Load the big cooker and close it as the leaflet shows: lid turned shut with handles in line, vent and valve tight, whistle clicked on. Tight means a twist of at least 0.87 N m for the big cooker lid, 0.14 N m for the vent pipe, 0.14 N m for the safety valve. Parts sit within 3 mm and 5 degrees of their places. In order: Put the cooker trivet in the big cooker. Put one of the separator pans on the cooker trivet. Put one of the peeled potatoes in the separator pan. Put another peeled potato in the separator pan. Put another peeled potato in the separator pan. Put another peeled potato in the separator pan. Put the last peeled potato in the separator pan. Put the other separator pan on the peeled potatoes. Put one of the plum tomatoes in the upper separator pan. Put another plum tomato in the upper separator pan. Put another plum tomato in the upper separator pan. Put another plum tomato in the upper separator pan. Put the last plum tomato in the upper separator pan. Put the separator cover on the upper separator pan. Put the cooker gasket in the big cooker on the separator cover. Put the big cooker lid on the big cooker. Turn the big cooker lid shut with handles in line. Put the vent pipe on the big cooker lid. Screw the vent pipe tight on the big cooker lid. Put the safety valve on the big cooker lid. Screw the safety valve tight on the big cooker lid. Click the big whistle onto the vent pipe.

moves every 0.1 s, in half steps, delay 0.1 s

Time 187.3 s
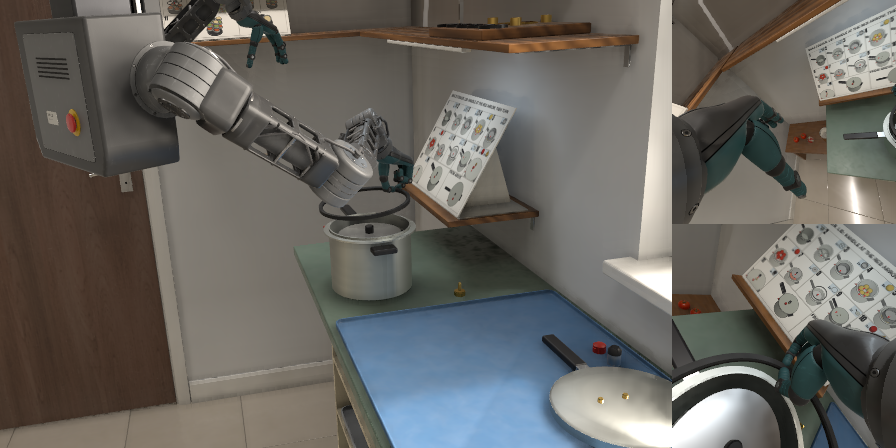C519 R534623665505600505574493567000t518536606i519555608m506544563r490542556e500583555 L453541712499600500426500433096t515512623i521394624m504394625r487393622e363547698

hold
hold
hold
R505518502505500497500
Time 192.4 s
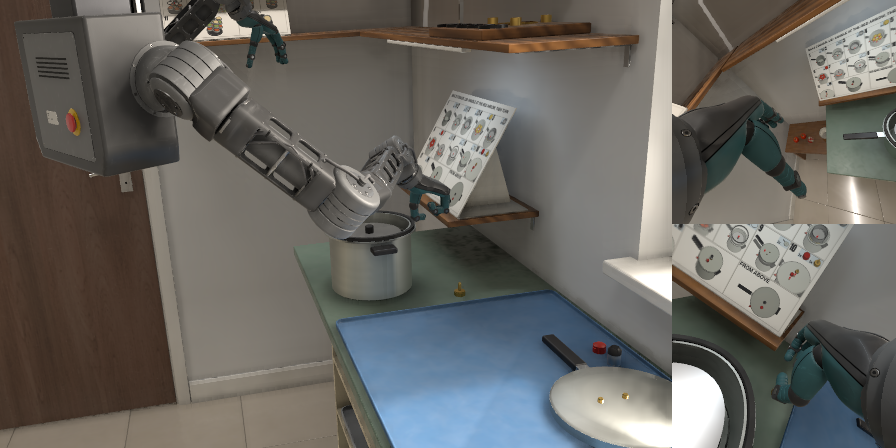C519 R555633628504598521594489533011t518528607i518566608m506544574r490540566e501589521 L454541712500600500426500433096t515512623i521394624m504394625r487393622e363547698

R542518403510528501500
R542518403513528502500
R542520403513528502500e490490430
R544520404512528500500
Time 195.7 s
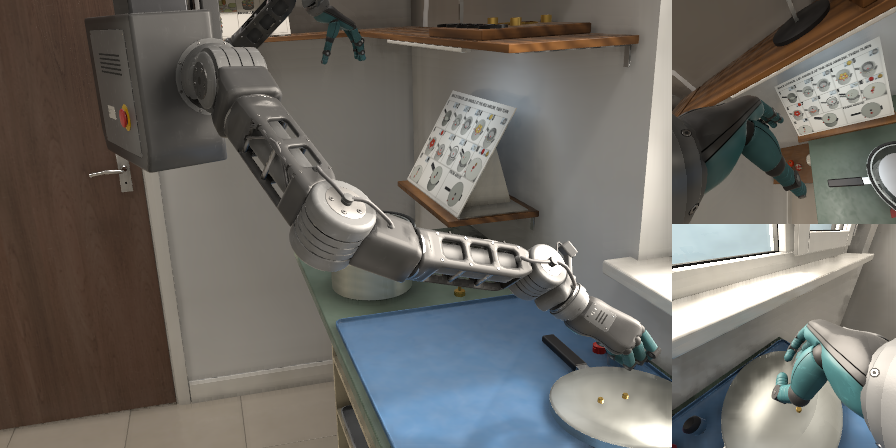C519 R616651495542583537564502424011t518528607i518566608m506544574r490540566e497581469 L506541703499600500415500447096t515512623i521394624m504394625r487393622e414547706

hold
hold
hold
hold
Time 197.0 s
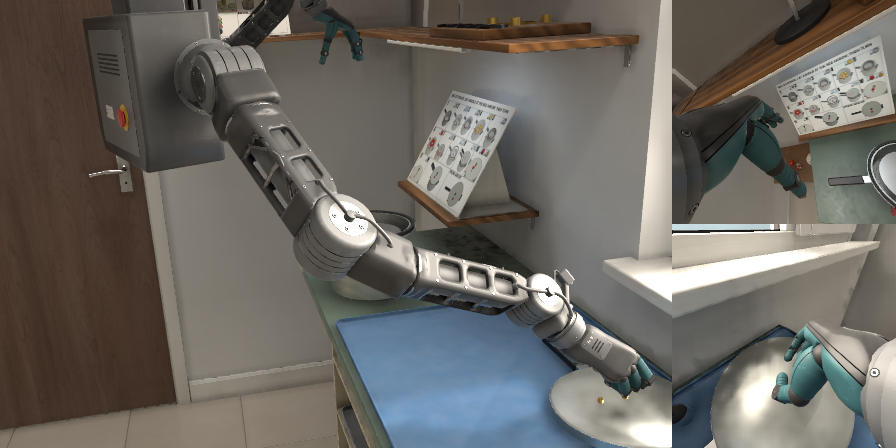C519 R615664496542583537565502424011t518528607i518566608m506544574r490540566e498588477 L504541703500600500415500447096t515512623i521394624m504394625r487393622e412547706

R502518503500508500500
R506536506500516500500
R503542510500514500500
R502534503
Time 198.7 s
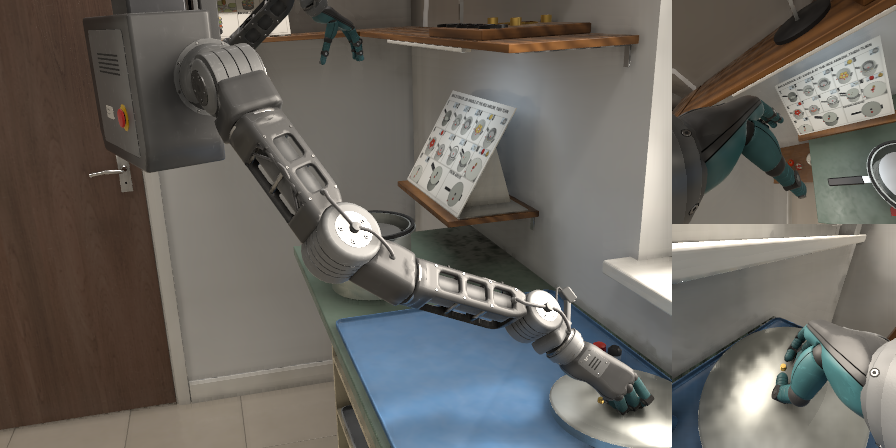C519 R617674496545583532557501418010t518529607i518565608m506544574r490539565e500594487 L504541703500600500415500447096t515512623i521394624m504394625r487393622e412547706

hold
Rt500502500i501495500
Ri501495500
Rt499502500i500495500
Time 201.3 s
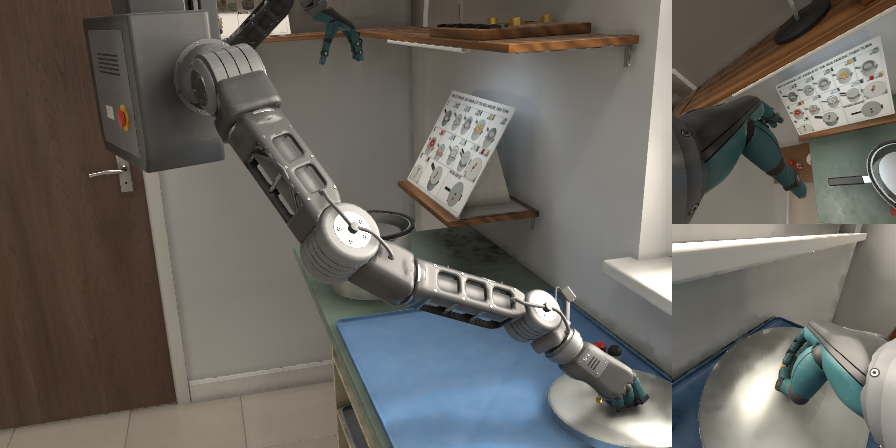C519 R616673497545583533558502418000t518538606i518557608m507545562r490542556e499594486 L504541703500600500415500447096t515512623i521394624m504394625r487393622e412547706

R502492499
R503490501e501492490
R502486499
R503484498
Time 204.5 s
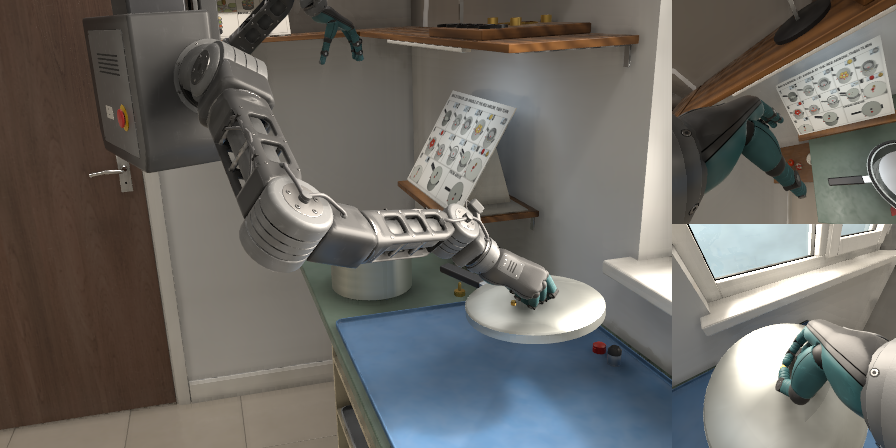C519 R584637528533579552581505442000t517538607i518556608m507545562r490542556e483576458 L504541703500600500415500447096t515512623i521394624m504394625r487393622e412547706

R451462588501474502500e516488500
R453462588501474502500e520490503
R453462588503474501500e525492507
R453462588503474501500e527496510
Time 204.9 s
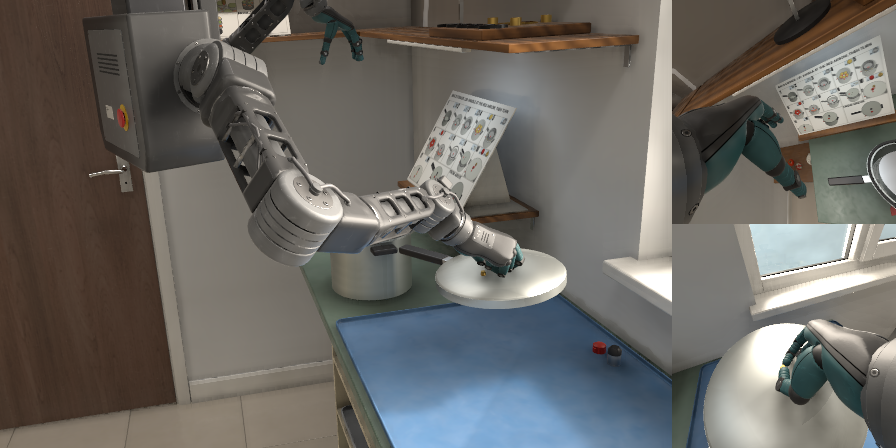C519 R571628550521579557592505460000t517538607i518556608m507545562r490543555e487573458 L504541703499600500415500447096t515512623i521394624m504394625r487393622e412547706

R453462587501474502500e527504515
R453464588500474500500e528512521
R452470589500474500500e527518528
R450478590503474501500e521530537
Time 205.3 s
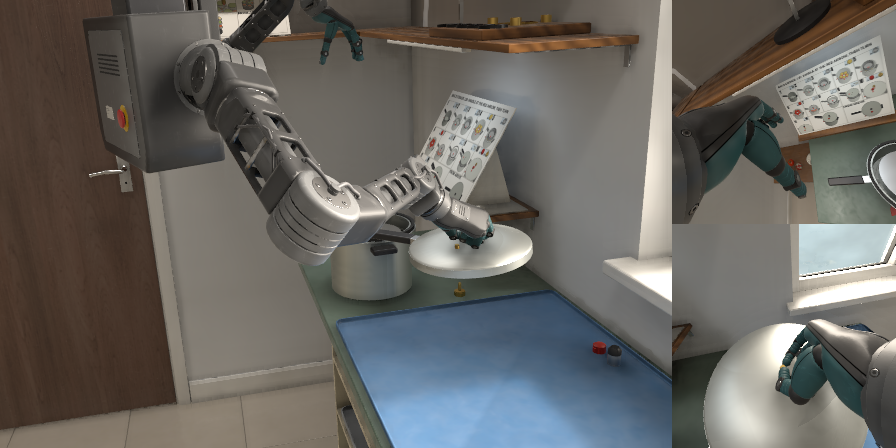C519 R560621570510579560598504478000t517538607i518556608m507545562r490543555e493576463 L504541703499600500415500447096t515512623i521394624m504394625r487393622e412547706

R451484592503474501500e520538544
R451492592501476502500e520544551
R450492595501476502500e518544556
R449496593501474502500e517542562
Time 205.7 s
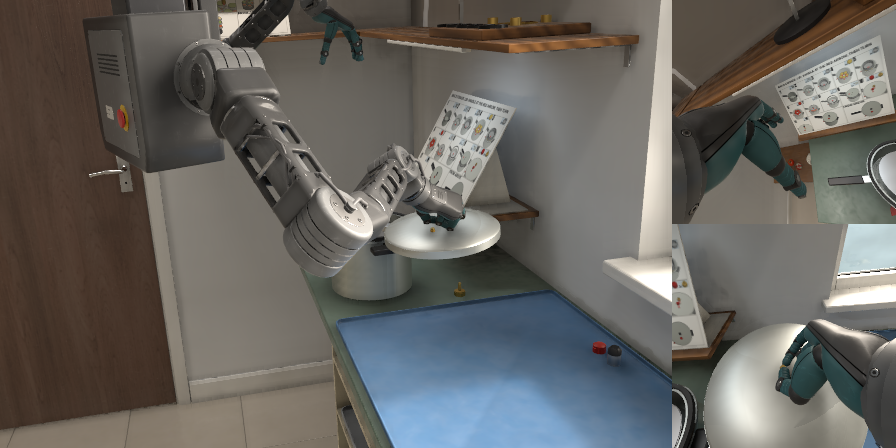C519 R549620590498579561600505497000t517538607i518556608m507545562r490543555e497586474 L504541703499600500415500447096t515512623i521394624m504394625r487393622e412547706

R449496593502474499500e516540565
R449496593502474499500e518536568
R450494595501474502500
R450496595501474502500
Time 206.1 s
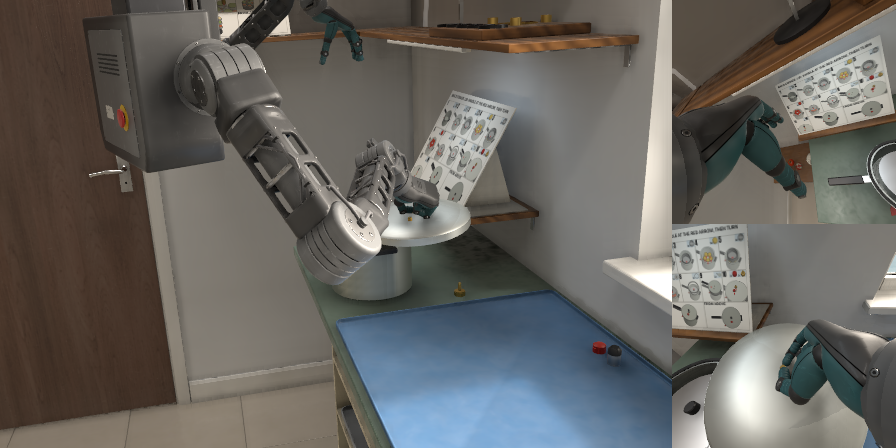C519 R537619611487579559599504516000t517538607i518556608m507545562r490543555e500594489 L504541703499600500415500447096t515512623i521394624m504394625r487393622e412547706

R450496595501476502500
R449498593501476502500
R451502592500476500500e514514577
R454510586500476500500e513510571
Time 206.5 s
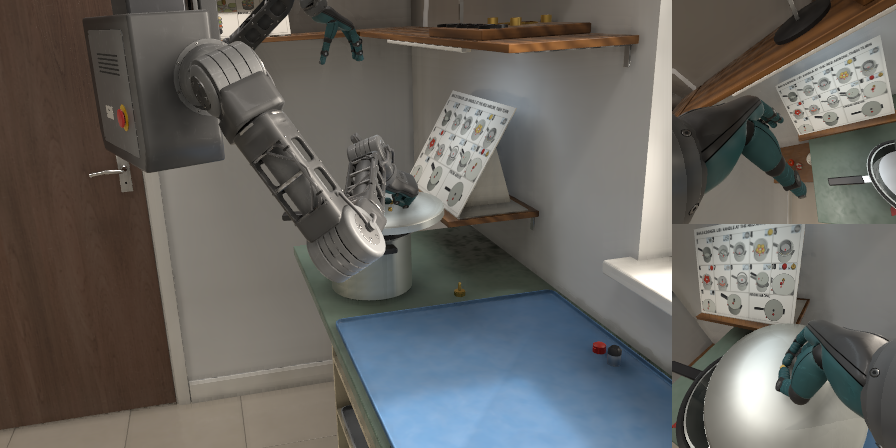C519 R526620631476579556594504534000t517538607i518556608m507545562r490543555e503600506 L504541703499600500415500447096t515512623i521394624m504394625r487393622e412547706

R459518578503476501500e507508565
R466524565501480502500e503506554
R474526551501484502500e500504544
R482522538501490502500e499504531
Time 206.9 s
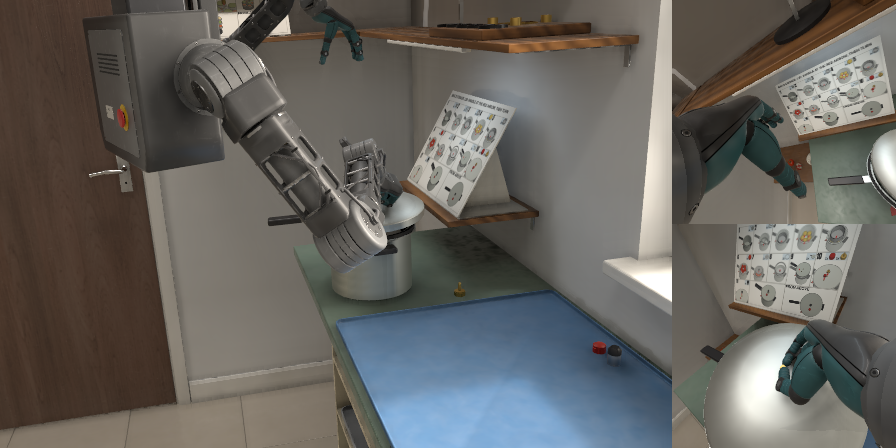C519 R518625646468579551587504548000t517538607i518556608m507545562r490543555e503601518 L504541703499600500415500447096t515512623i521394624m504394625r487393622e412547706

R488516523501494502500e500502521
R494506510500496500500
R499500503500498500500
hold
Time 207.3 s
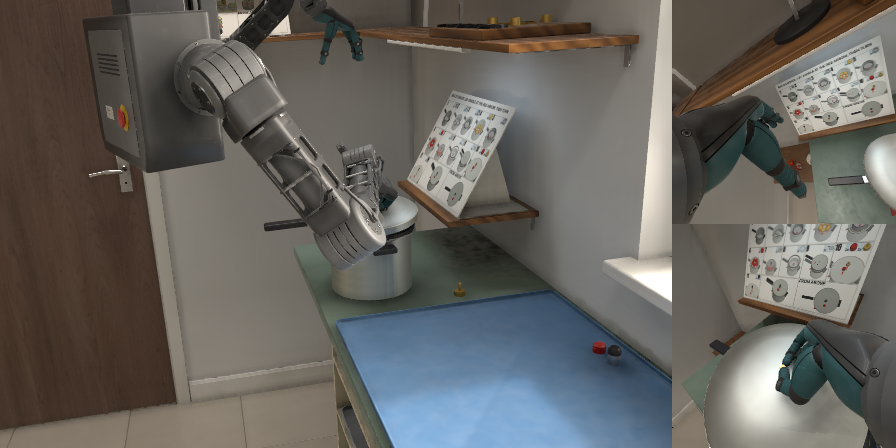C519 R516628649466579550586504551000t517538607i518556608m507545562r490543555e504602521 L504541703500600500415500447096t515512623i521394624m504394625r487393622e412547706

hold
hold
hold
R500498500
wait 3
R500498500495498503500
R500500500491496505500
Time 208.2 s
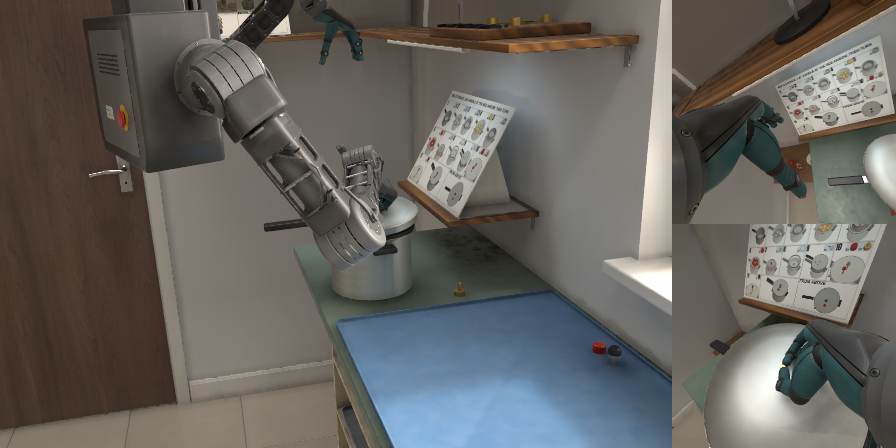C519 R516628649465580549585506552000t517538607i518556608m507545562r490543555e504601522 L504541703499600500415500447096t515512623i521394624m504394625r487393622e412547706

R503500501490494506500t505522482i505481485
R503502498488494507500
R503510498491496505500
R502516499
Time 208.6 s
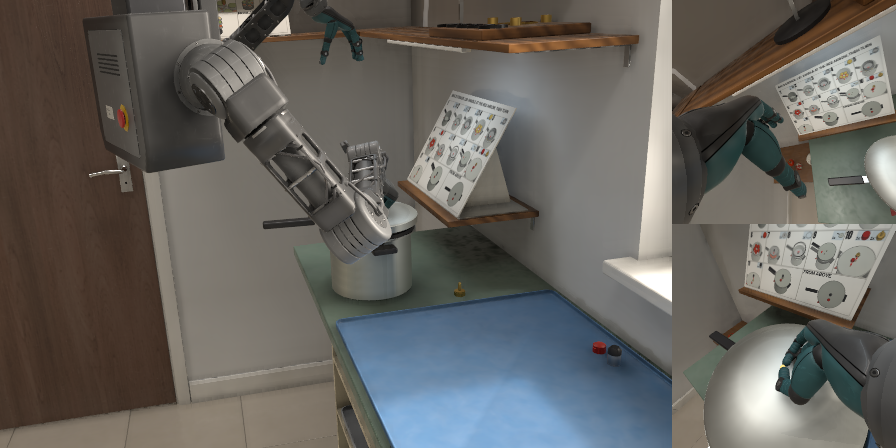C519 R516630649460582542583513554000t518538607i518556608m507545562r490543555e506600524 L504541703500600500415500447096t515512623i521394624m504394625r487393622e412547706

R500520500
R502518499
R503514501
R502512499
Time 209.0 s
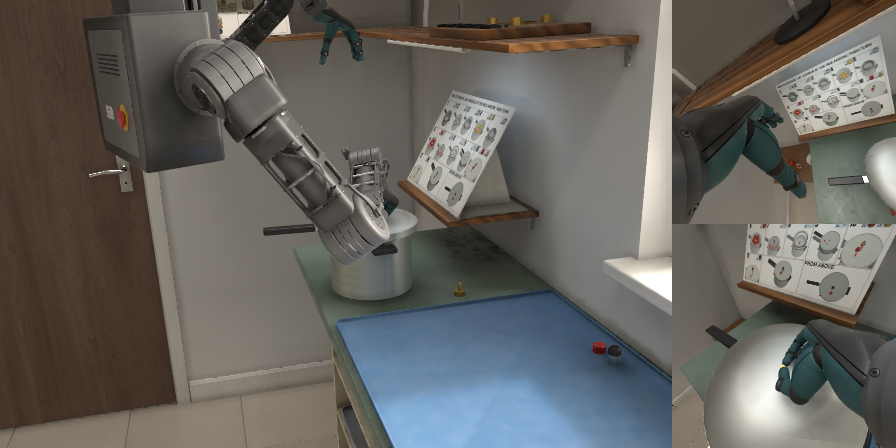C519 R516634649460582542583513554000t518538607i518557608m507545562r490543555e505601524 L504541703500600500415500447096t515512623i521394624m504394625r487393622e412547706

R500506500
hold
hold
hold
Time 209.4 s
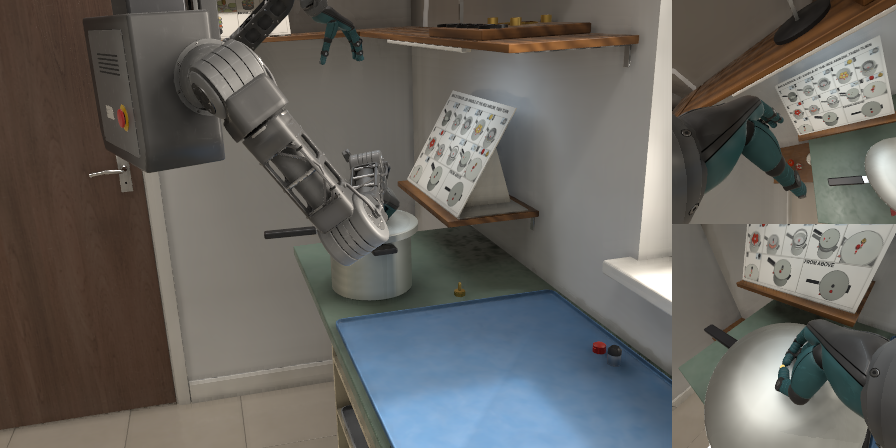C519 R516634649460582542583513554000t518538607i519556608m507545562r490543555e505601524 L504541703500600500415500447096t515512623i521394624m504394625r487393622e412547706

R498498501i504481487
hold
R498496501
R498494501
R498492501
hold
R499490503
R499488503
R499486503
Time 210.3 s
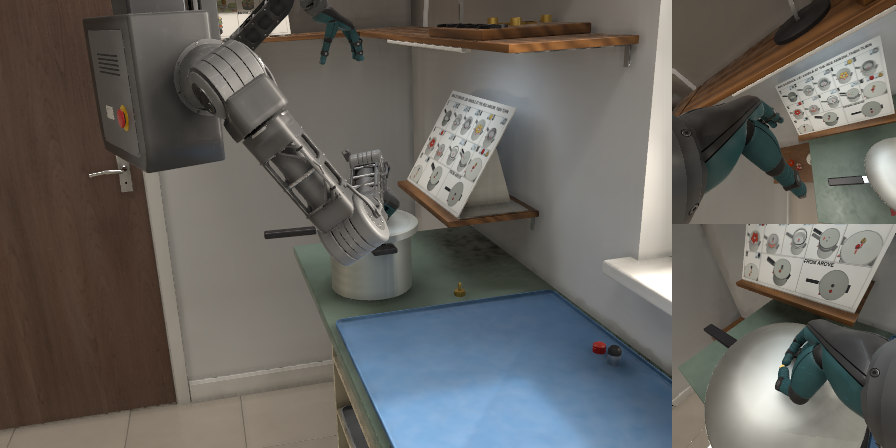C519 R516634649460582541583513554000t518538607i519556608m507545562r490543555e505601524 L504541703500600500415500447096t515512623i521394624m504394625r487393622e412547706

R501486502
R503484501
R503482501
R502480499
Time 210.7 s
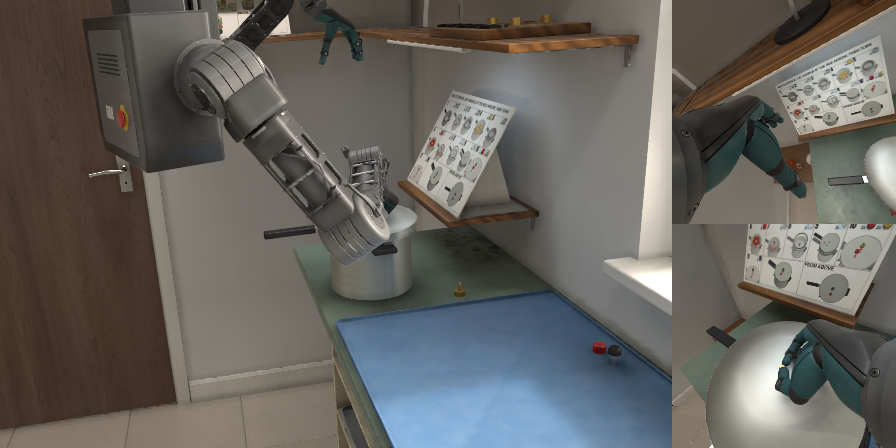C519 R516632649460582542583513554000t518538608i519556608m507545562r490543555e505600524 L504541703500600500415500447096t515512623i521394624m504394625r487393622e412547706

R500482500500506500500
R500484500498512501500
R498486501500520500500
R499488498500526500500
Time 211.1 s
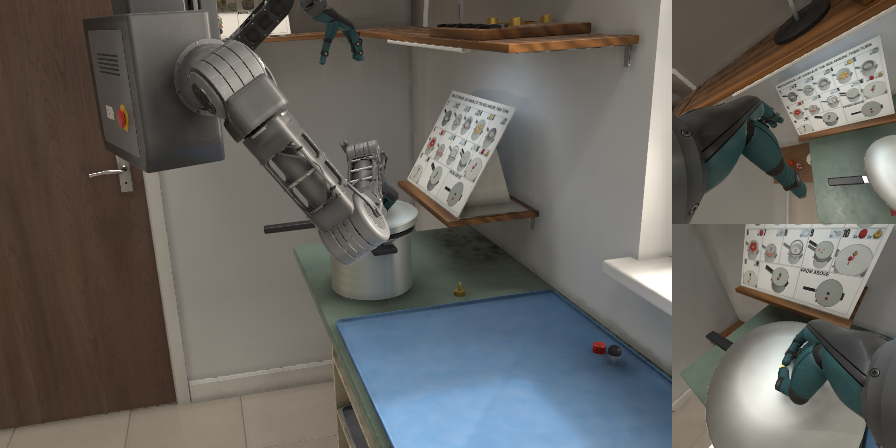C519 R516629649462582543585513550000t518538608i519556608m507545562r490543555e505601524 L504541703500600500415500447096t515512623i521394624m504394625r487393622e412547706

R496496498498530501500
R497496499500534500500e474514515
R498496501500536500500
R500496500500534500500
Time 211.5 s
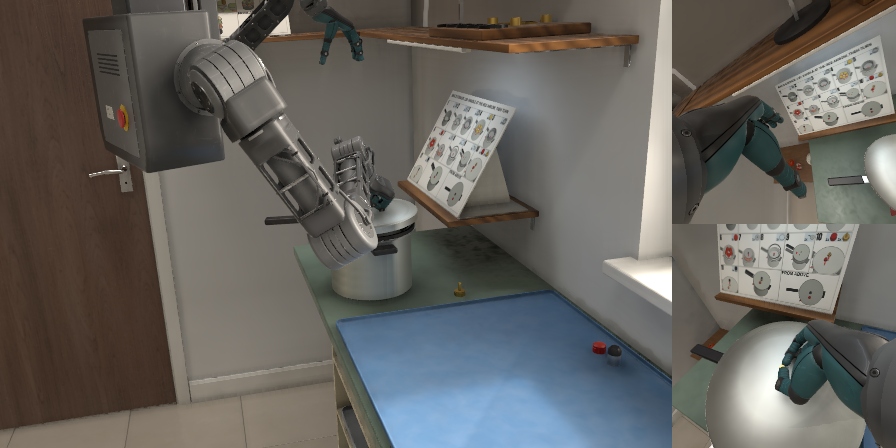C519 R516627649475582551595512527000t518538608i519556608m507545562r490543555e498605527 L504541703500600500415500447096t515512623i521394624m504394625r487393622e412547706

R497498499501534502500
R496498500501532502500
R497498502500528500500
R498498501498524501500
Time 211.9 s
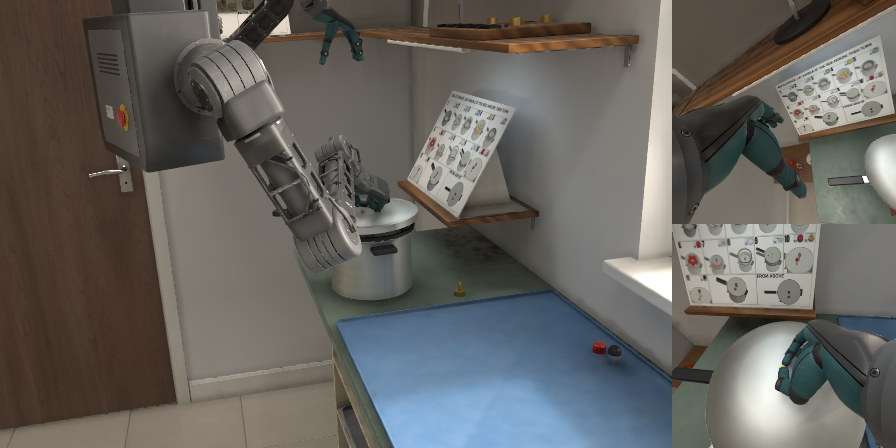C519 R516627649486582556599513506000t518538608i519556608m507545562r490543555e493607531 L504541703499600500415500447096t515512623i521394624m504394625r487393622e412547706

R500498500498520501500
R500498500500514500500
R500498500500508500500
hold
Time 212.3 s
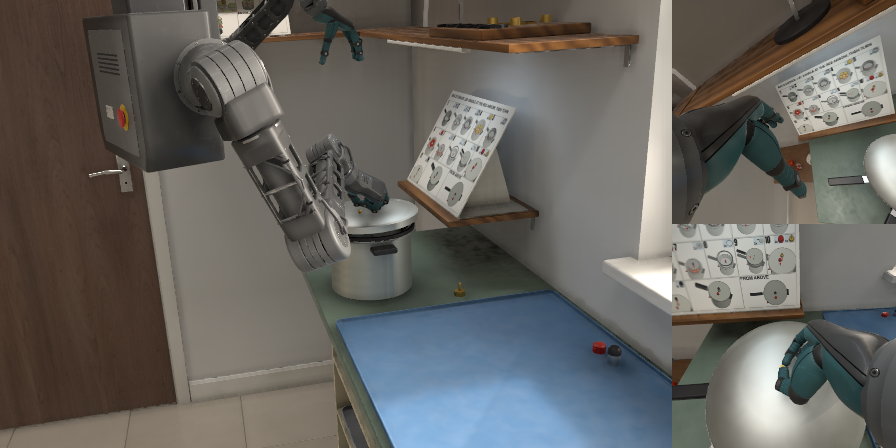C519 R516628649495582557599513490000t518538608i519556608m507545562r490543555e488609535 L504541703500600500415500447096t515512623i521394624m504394625r487393622e412547706

R500496500t504522481
hold
hold
R501502497502500503500
R502508496501500506500
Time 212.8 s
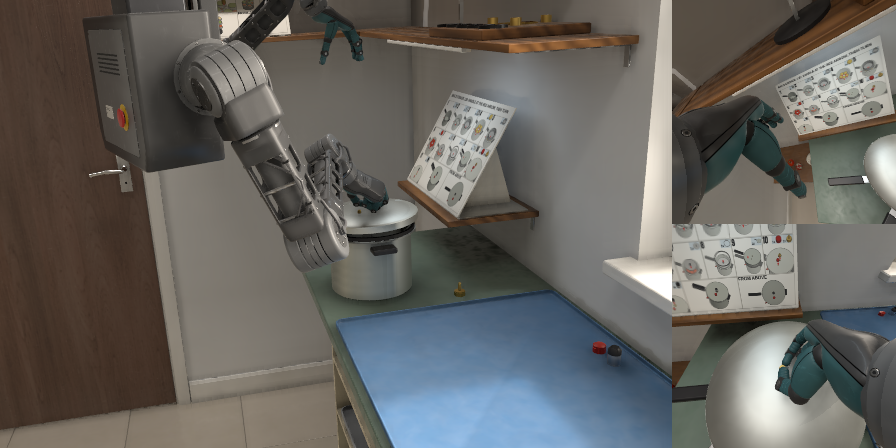C519 R516628649495582557598514489000t518538608i519556608m507545562r490543555e488609535 L504541703500600500415500447096t515512623i521394624m504394625r487393622e412547706

R502516496e504500495
R502518499
R500518500501500502500
R500516500
